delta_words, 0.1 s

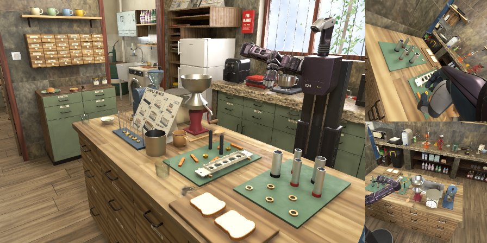R 493 314 1402, 0 100 0, -44 0 -90, 6, tips 15 26 90, 15 53 92, 5 36 62, -9 33 55, -18 33 50. Base. Camera 1537, 0 33 94, 100 1 0

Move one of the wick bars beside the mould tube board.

R left 1 open 1t500500500i501500500m500500500r500500500l501500499 B538541509
